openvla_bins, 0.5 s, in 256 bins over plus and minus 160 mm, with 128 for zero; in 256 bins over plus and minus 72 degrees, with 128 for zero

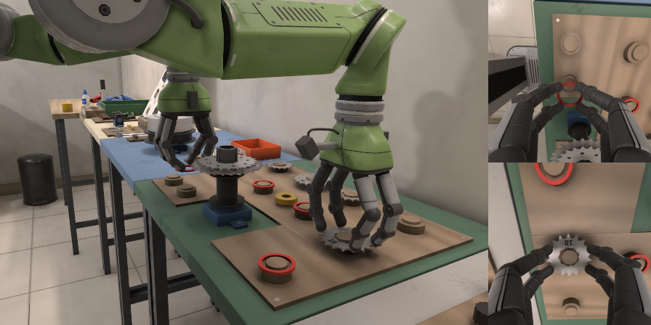R 144 92 509, -1 97 25, -47 -23 85, 51, tips 19 -33 146, 18 34 146, -18 33 146, -18 -34 147. L -110 -2 697, -1 97 25, 88 -12 47, 18, tips 19 16 146, 18 -18 146, -18 -17 146, -18 18 147. Base. Camera 245, 1 -97 -25

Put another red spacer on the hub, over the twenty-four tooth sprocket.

128 128 128 128 128 128 74 128 128 128 128 128 128 128 128 128 128 128 128 170 87 72 128 128 128 6 128 126 127 128 131 127 128 132 126 128 124 126 128 128 128
